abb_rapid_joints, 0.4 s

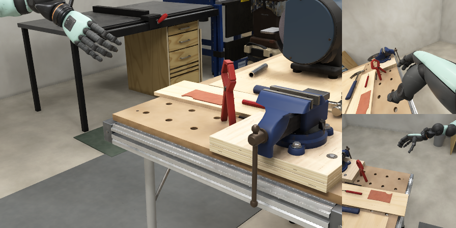R joints -57 18 78 45 -33 60, 485 442 225, 42 68 -60, 85 -52 1, 79, tips 15 0 124, 25 94 125, 5 94 125, -15 94 122, -38 93 108. Torso joints 541. Base. Camera 1435 -271 461, -67 65 -36, 71 71 -5
MoveAbsJ [-57.0,18.4,77.9,44.8,-32.9,59.8], vmax, fine, tool0;
g_MoveTo 78.7;
Set_thumb [15.1,0.4,124.3];
Set_index [24.8,94.0,125.3];
Set_middle [5.0,94.2,125.3];
Set_ring [-15.0,94.2,121.7];
Set_little [-37.7,92.9,107.7];
Set_torso [540.6];
Set_base [0.0,0.0,0.0];

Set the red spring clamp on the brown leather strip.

MoveAbsJ [-55.7,19.3,77.2,43.8,-33.4,60.0], vmax, fine, tool0;
g_MoveTo 79.2;
Set_thumb [15.2,-0.1,124.3];
Set_index [24.5,94.1,125.3];
Set_middle [5.0,94.6,125.3];
Set_ring [-15.4,94.0,121.8];
Set_little [-37.6,92.9,107.7];
